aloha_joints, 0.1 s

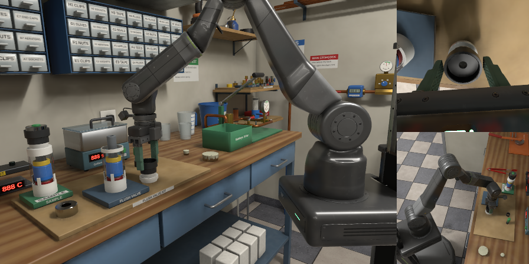R joints 6 44 82 0 54 -161, 576 -117 71, 0 0 -100, -42 -91 0, 65. Torso joints 499. Base. Camera 409 684 321, 1 -98 -19, -100 0 -3
[0.099, 0.760, 1.433, -0.004, 0.946, -2.803, 0.59, 0.499, 0.000, 0.000, 0.000]

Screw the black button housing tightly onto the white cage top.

[0.098, 0.760, 1.434, -0.004, 0.946, -2.798, 0.42, 0.499, 0.000, 0.000, 0.000]
